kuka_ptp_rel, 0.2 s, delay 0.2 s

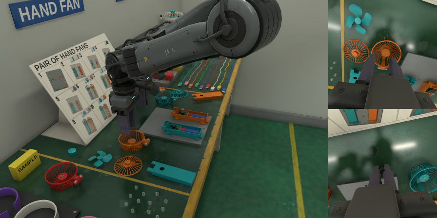R joints -5 2 -32 72 1 -67 32, 310 -71 42, 0 0 -100, -1 -100 0, 11. L joints -20 9 -21 94 -2 -72 27, 259 158 83, 0 0 -100, 5 -100 0, 36. Torso joints 717. Base. Camera -68 736 524, 29 -81 -50, -94 -33 -2

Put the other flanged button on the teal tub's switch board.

R: PTP_REL {A1 -2.36, A2 1.22, A3 -6.91, A4 3.32, A5 4.76, A6 -0.80, A7 2.43}
R: GRIP(6.2)
